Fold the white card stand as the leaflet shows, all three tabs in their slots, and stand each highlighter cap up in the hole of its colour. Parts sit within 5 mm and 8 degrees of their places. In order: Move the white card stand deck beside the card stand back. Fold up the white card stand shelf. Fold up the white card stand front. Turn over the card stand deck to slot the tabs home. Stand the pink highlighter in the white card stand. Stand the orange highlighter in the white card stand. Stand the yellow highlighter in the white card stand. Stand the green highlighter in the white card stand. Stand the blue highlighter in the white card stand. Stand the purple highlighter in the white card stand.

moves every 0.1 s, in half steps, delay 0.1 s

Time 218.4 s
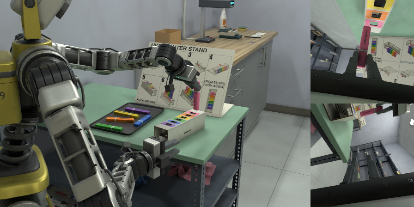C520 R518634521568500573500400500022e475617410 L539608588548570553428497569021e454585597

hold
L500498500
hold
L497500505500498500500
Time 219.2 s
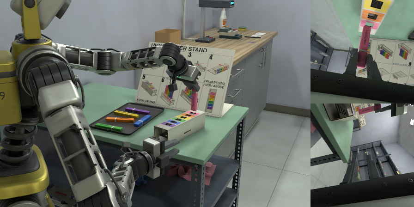C520 R518634521568500573500400500022e475617410 L537608591545570555424498565021e453586599

L498514504
L499516502
L500520500
L500528500
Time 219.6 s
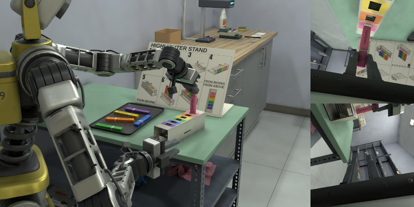C520 R518634521568500573500400500022e475617410 L536612592545570555423498564021e452588599

L500538500
L499542502
L497538501
L497532501
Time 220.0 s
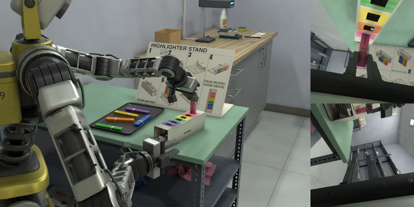C520 R518634521568500573500400500022e475617410 L536620592545570555423498564021e450592598

L500532500e498506499
L500528500
L500522500
L500516500
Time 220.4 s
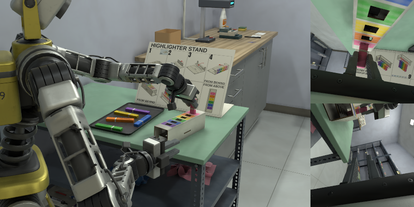C520 R518634521568500573500400500022e475617410 L536627592545570555423498564021e450594598

L500508500
hold
hold
L500498500500500500513
hold
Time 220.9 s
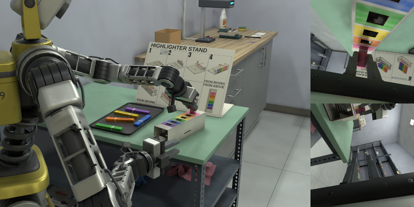C520 R518634521568500573500400500022e475617410 L536628592545570555424498564021e449594598

hold
hold
hold
L496492495
L490480488498498499500
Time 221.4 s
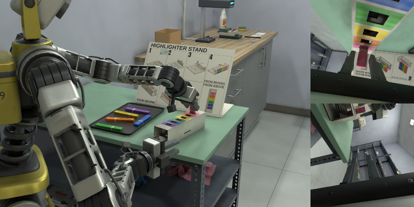C520 R518634521568500573500400500022e475617410 L536627592545570555424498564034e449594598

L484466483487490495500
L480458478471480492500
L476462477459470488500
L472468477451464486500
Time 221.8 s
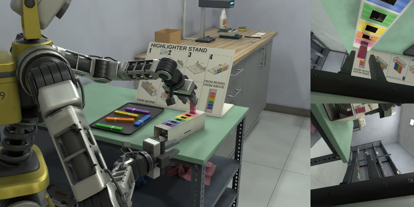C520 R518634521568500573500400500022e475617410 L532619587542578547416514552034e449594599

L462468478447462484500
L450468483447460484500e477518515
L441472488448460487500
L433476495448460487500e456524525
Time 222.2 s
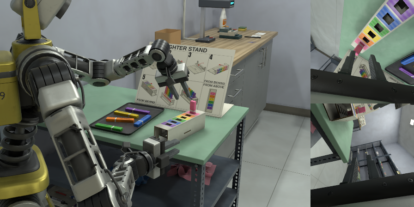C520 R518634521568500573500400500022e475617410 L523612584541587529409537519034e444599601

L428486501448460487500e438514542
L424494508448458487500e421502558
L420502515447458489500e407508556
L416510520449458490500e393526538
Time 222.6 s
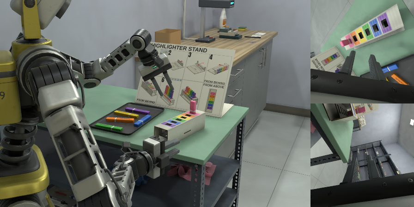C520 R518634521568500573500400500022e475617410 L507609584545589507414545475034e427601612

L413518525449458490500e382538520
L415522531451456491500e372544504
L417528534454458492500e368536495
L421530536461462493500e365524487
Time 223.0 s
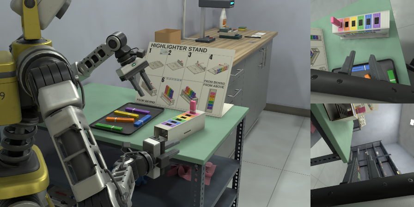C520 R518634521568500573500400500022e475617410 L488613590553584489433533434034e400610614

L424532540465464493500e378534462
L426536543468464493500e405562422
L425544545470464493500e421572399
L419554553471462494500e420554394
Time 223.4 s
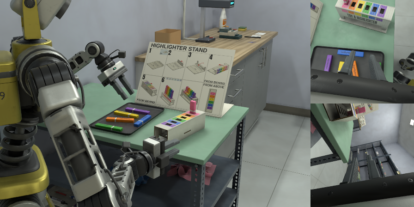C520 R518634521568500573500400500022e475617410 L471620599561577483456516412034e377621599

L417560557476460494500
L429560551483466494500
L446556540488474494500
L470536523493484496500
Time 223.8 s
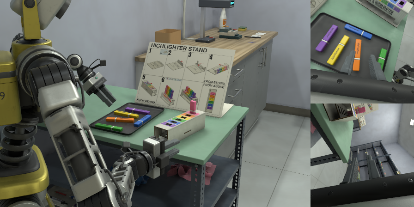C520 R518634521568500573500400500022e475617410 L455632610569571488482502402034e363627579

hold
hold
hold
L509514496
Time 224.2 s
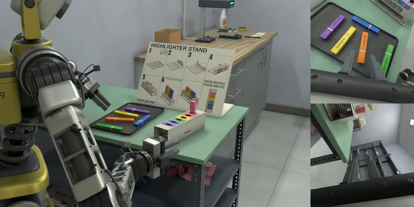C520 R518634521568500573500400500022e475617410 L453635612571570490486500401034e362627577

L515528492
L517536493
L518538496
L514532498
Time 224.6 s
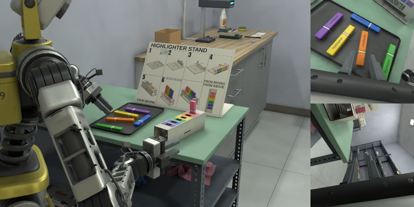C520 R518634521568500573500400500022e475617410 L456643611570570490486500401034e364629575

L510526498
L505520498
L502514501
hold
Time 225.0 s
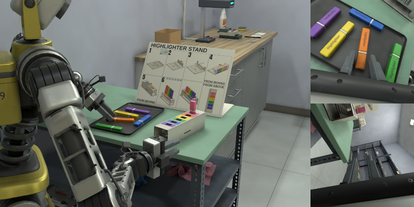C520 R518634521568500573500400500022e475617410 L458647611571570490486500401034e365630573

L498502499
L498500499500498500466
L500500500
hold
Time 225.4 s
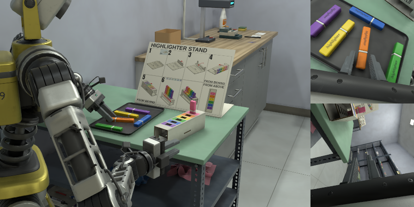C520 R518634521568500573500400500022e475617410 L457647611571570491487500401034e365630573

hold
hold
hold
hold
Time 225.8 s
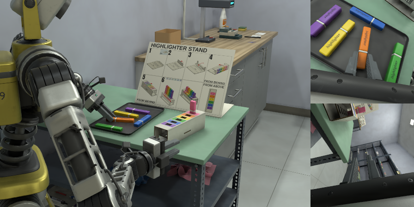C520 R518634521568500573500400500022e475617410 L458647611571570491487500401021e365630573

hold
L507472486503510511500
L516446472509522522500
L520442465513536531500
L522446462516546535500
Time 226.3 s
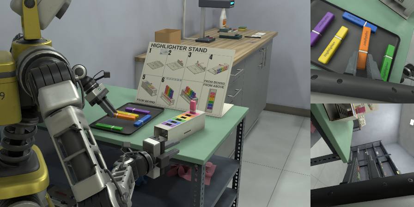C520 R518634521568500573500400500022e475617410 L461639606558580485471503404021e370626587

L525444459518552534500
L532440456521554529500e591434612
L538440456522554523500e598430593
L542442458522554518500
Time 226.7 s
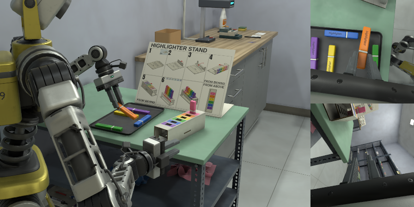C520 R518634521568500573500400500022e475617410 L468624595528594483432507427021e389613611

L550444460524554515500e624454534
L557444459527556509500e621442526
L563446460529556506500e613430520
L568450463532556503500e607422510
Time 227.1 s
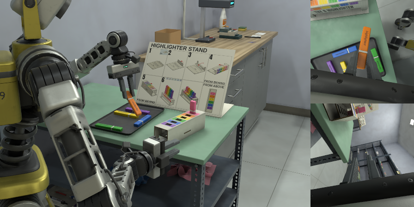C520 R518634521568500573500400500022e475617410 L479614588517598492410512459021e416600617

L575456468535556502500e600422497
L580460471537554499500e591420488
L584468476538552497500e580414485
L590474483541552494500e569414479
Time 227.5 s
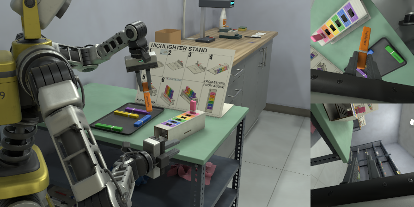C520 R518634521568500573500400500022e475617410 L496606582517598514401516503021e436582615

L593484489544550493500e557416475
L593494494547546492500e551416470
L593504503548544493500e545440465
L592512509548544493500e541474465
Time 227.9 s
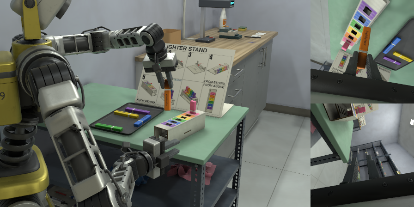C520 R518634520568500573500400500022e475617410 L516604581529587539410511542021e448565608

L579522513547538492500e531494471
L562526518542532492500
L538520513527522496500
hold
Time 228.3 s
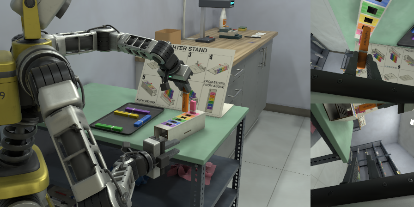C520 R518634521568500573500400500022e475617410 L530608584543571555423498564021e453565603

L503504499501502498500
L501502498
hold
L504504505
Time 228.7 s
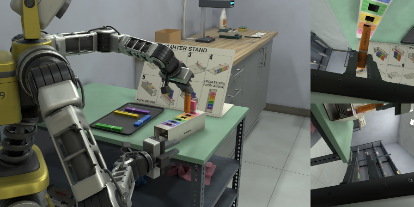C520 R518634521568500573500400500022e475617410 L530609584544571555423498564021e453565603

L511508514
L509512513
L504514506
L502516501
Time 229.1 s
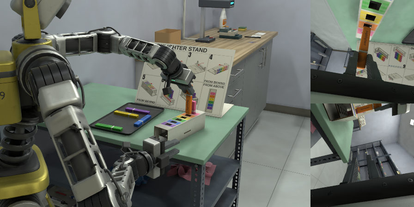C520 R518634521568500573500400500022e475617410 L532611586544571555423498564021e453567603

L500522500
L498532499
L498540499
L500540500
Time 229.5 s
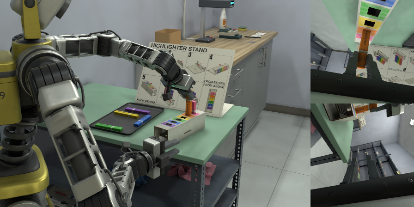C520 R518634521568500573500400500022e475617410 L532618586544571555423498564021e453570603

L500536500
L500532500
L500532500e502510496
L499528502
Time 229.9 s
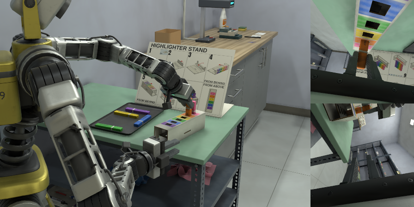C520 R518634521568500573500400500022e475617410 L532625586544571555423498564021e453574602

L499522502
L497514501
hold
hold
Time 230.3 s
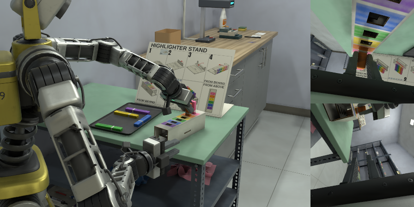C520 R518634521568500573500400500022e475617410 L531628587544571555423498564021e453575602

hold
L500502500498500499513
hold
hold
hold
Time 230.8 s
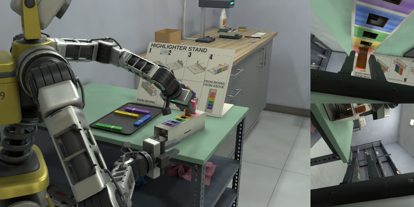C520 R518634521568500573500400500022e475617410 L531628587545571554423499564034e453575602

L501496498
L496488494
L488478492502500505500
L478470495500504522500
L470468502500508540500
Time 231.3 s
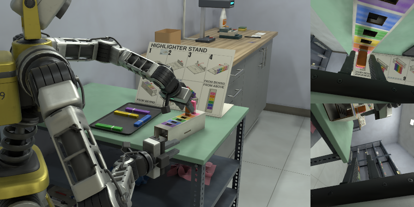C520 R518634521568500573500400500022e475617410 L530625585542573555423496564034e453573603

L465476511500512554500
L461486516497514563500e514470487
L455488522493514566500e514472487
L450490528491514565500
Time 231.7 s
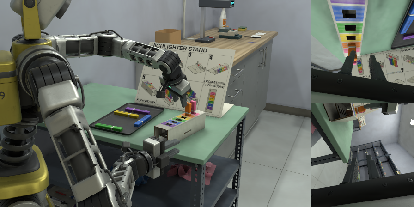C520 R518634521568500573500400500022e475617410 L521620588513585550438467571034e455566601

L445494533489514566500
Re500498500 L443496536487516565500e509476487
L442500540482516565500e510466485
L440502543482516562500e511468483
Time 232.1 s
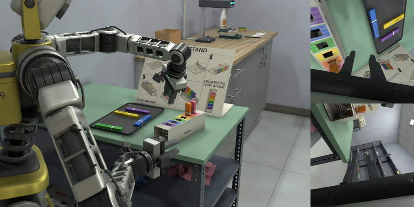C520 R518634521568500573500400500022e475617410 L508619597470586542472450582034e457562598

L436508546478518561500e506480488
L434510550473520558500e502498496
L435518552468524553500e496518507
L433528556464530549500e488526519
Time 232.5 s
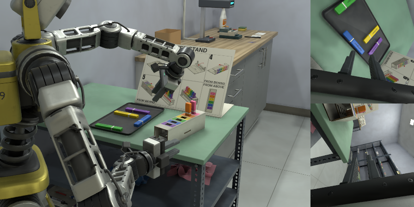C520 R518634520568500573500400500022e475617410 L495621606443575534501460592034e457561598

L435540557460538538500
L442548551460542526500
L458554539466544514500
L476550526475538505500
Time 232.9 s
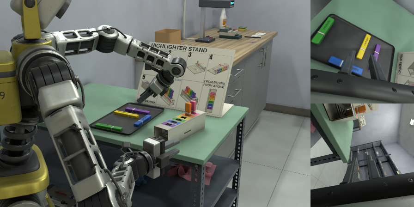C520 R518634521568500573500400500022e475617410 L482630618434568531535492593034e451565606

L490528511487520500500
L498508504
hold
hold
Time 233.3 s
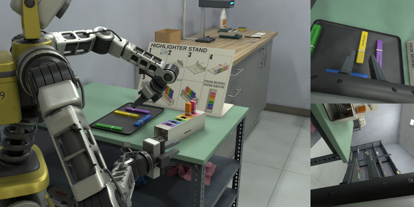C520 R518634521568500573500400500022e475617410 L480635620438571533547500588034e449566608

L494514504
L487528507
L485536508500502500500
L487536509
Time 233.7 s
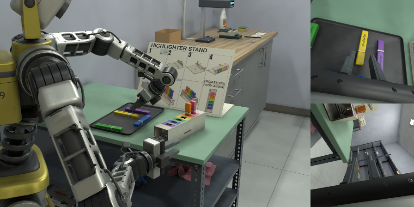C520 R518634521568500573500400500022e475617410 L477641621438571534548500588034e448569609

L487532507
L491526504
L496518503
L500514500
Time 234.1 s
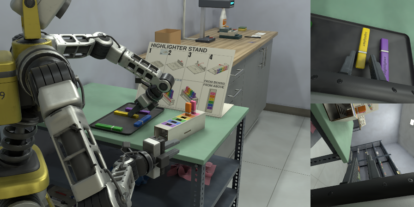C520 R518634521568500573500400500022e475617410 L476646622438571534548500588034e447572609

L500508500
hold
L500500500
L500500500500500500466
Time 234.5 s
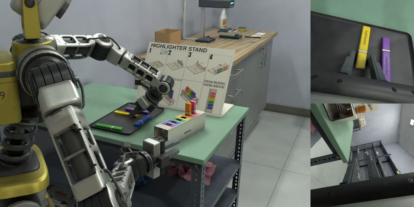C520 R518634521568500573500400500022e475617410 L476647622438571534548500588034e447573609

Le506492496
hold
hold
hold
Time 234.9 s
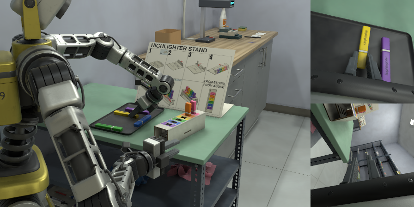C520 R518634521568500573500400500022e475617410 L476647622438571534548500588021e448572608

hold
L511472492504492484500
L523446485508482466500
L529442483511474452500
L532450481513468444500
